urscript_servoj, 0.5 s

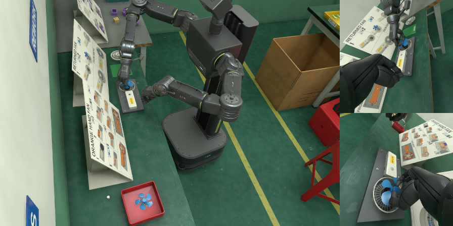R joints 105 46 -119 110 86 -32 11, 504 -101 47, 0 0 -100, 57 82 0, 7, tips 15 25 91, 16 51 91, 5 37 55, -8 35 49, -19 34 44. L joints 110 56 -110 119 98 -45 1, 463 120 123, 0 0 -100, -50 87 0, 0, tips 12 -41 100, 21 -39 103, 3 -42 105, -10 -42 102, -24 -44 92. Torso joints 621. Base. Camera 872 951 1169, -35 -53 -77, -89 44 9
servoj([1.8320, 0.7995, -2.0852, 1.9253, 1.5079, -0.5619, 0.1885]) # right
rq_move(234) # right
set_thumb([0.015, 0.025, 0.091]) # right
set_index([0.016, 0.051, 0.091]) # right
set_middle([0.005, 0.037, 0.055]) # right
set_ring([-0.008, 0.035, 0.049]) # right
set_little([-0.019, 0.034, 0.044]) # right
servoj([1.9157, 0.9728, -1.9120, 2.0780, 1.7023, -0.7882, 0.0177]) # left
rq_move(255) # left
set_thumb([0.012, -0.041, 0.100]) # left
set_index([0.021, -0.039, 0.103]) # left
set_middle([0.003, -0.042, 0.105]) # left
set_ring([-0.010, -0.042, 0.102]) # left
set_little([-0.024, -0.044, 0.092]) # left
set_torso([0.621])
set_base([0.000, 0.000, 0.0000])

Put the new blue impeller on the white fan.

servoj([1.8053, 0.7949, -2.0934, 1.9197, 1.4706, -0.5419, 0.2063]) # right
rq_move(255) # right
set_thumb([0.015, 0.028, 0.090]) # right
set_index([0.016, 0.048, 0.090]) # right
set_ring([-0.009, 0.036, 0.048]) # right
set_little([-0.018, 0.035, 0.044]) # right
set_thumb([0.007, -0.034, 0.102]) # left
set_index([0.021, -0.040, 0.103]) # left
set_middle([0.003, -0.041, 0.105]) # left
set_ring([-0.010, -0.043, 0.102]) # left
set_little([-0.023, -0.044, 0.092]) # left
set_base([0.000, 0.000, -0.0004])
